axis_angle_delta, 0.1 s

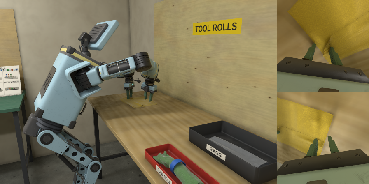R 551 -106 55, 1 24 -97, 46 -86 -21, 34. L 510 149 19, 0 -1 -100, -74 -67 1, 46. Base. Camera -194 -1521 501, 41 88 -24, 90 -43 -2

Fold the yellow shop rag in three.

right position: 1.4 0.4 -0.3; rotation: -0.59 -0.21 0.78 5.8
left position: 1.1 0.8 0.0; rotation: 0.07 -0.97 0.23 0.1
base: 0.0 0.0 0.0
